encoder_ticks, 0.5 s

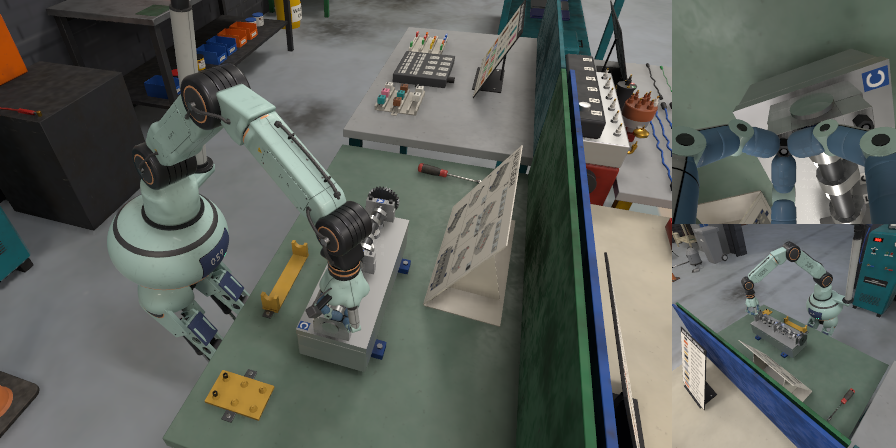R joints 23 34 78 4 61 -155, 524 -226 176, 0 0 -100, -65 76 0, 8, tips 0 -12 133, 10 6 133, -10 6 133. Torso joints 266. Base. Camera 714 -770 945, -26 70 -66, 94 33 -2
2311,2436,2930,2091,2740,280,8,0,-12,133,10,6,133,-10,6,133,266,0,0,2048

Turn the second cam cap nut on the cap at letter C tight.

2311,2435,2932,2092,2739,539,0,0,0,123,-7,-4,119,6,-3,119,266,0,0,2048
